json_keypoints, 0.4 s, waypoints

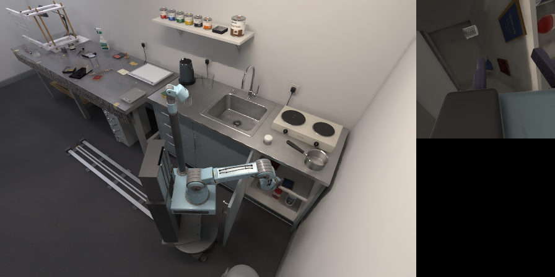R 697 199 153, 78 42 -46, -37 -28 -89, 72. Base. Camera 158 -710 1558, -2 69 -72, 100 2 -1
{"arm": {"points": [602.5, 148.6, 207.9, 713.7, 211.4, 193.6, 679.6, 185.9, 112.2]}, "base": [0.0, 0.0, 0.000]}

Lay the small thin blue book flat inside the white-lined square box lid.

{"arm": {"points": [600.8, 158.9, 179.5, 712.4, 222.6, 177.5, 682.6, 206.0, 92.3]}, "base": [-0.1, 0.0, 0.000]}
